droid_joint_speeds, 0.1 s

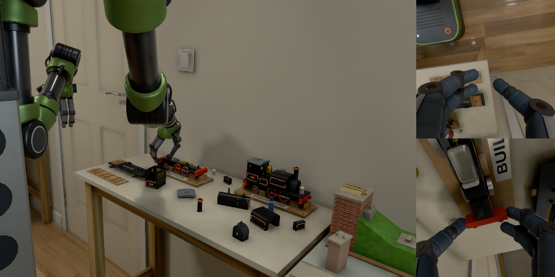R joints -44 37 51 -26 -57 -111, 577 247 49, -1 28 -96, -98 18 6, 49, tips 0 -35 146, 12 36 147, -12 28 146. L joints 38 -11 142 -24 -97 -152, 294 440 192, 0 -1 -100, 24 97 0, 20, tips 0 19 146, 12 -18 147, -12 -18 147. Torso joints 634. Base. Camera -269 -682 452, 74 62 -25, 65 -76 4

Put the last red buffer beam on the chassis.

[0.00, -0.03, 0.21, 0.05, -0.16, -0.09, 0.59, 0.000, 0.000, 0.000, 0.000, 0.000, 0.000, 0.000, 0.000, 0.000, 0.00, 0.00, 0.00, 0.00, 0.00, 0.00, 0.84, 0.000, 0.000, 0.000, 0.000, 0.000, 0.000, 0.000, 0.000, 0.000, 0.000, 0.000, 0.000, 0.00]
